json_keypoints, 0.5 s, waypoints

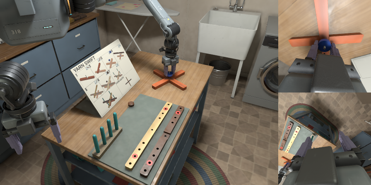R 660 -10 330, 0 0 -100, 0 -100 0, 94. L 97 700 59, 0 0 -100, 6 -100 0, 43. Base. Camera 1119 132 789, -75 26 -61, 35 94 -3
{"right": {"points": [659.5, -10.5, 450.0, 659.5, 46.6, 330.0, 659.5, -67.4, 330.0]}, "left": {"points": [97.7, 700.1, 179.3, 99.1, 668.9, 59.3, 95.5, 731.6, 59.4]}, "base": [0.0, 0.0, 0.000]}

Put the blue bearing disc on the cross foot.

{"right": {"points": [659.4, -10.3, 450.1, 659.5, 46.8, 330.1, 659.5, -67.2, 330.1]}, "left": {"points": [97.6, 700.1, 167.3, 99.1, 673.9, 47.3, 95.5, 726.6, 47.4]}, "base": [0.4, -0.4, 0.000]}
